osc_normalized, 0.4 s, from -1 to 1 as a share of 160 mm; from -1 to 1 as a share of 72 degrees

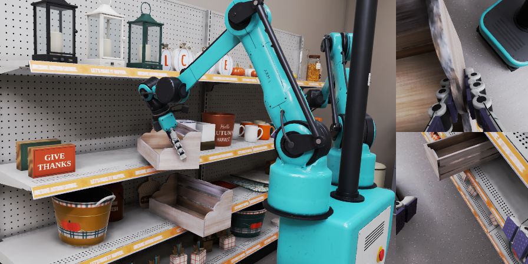R 483 -509 854, 41 46 -79, 74 -67 0, 116. L 525 98 848, -17 -43 -89, -90 44 -4, 9. Camera -352 1003 1103, 66 -74 -14, -74 -67 4

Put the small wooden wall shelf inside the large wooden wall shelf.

[0.001, 0.000, 0.000, 0.000, 0.000, 0.000, -1.00, -0.549, -0.021, -0.148, -0.004, -0.028, -0.208, 1.00]
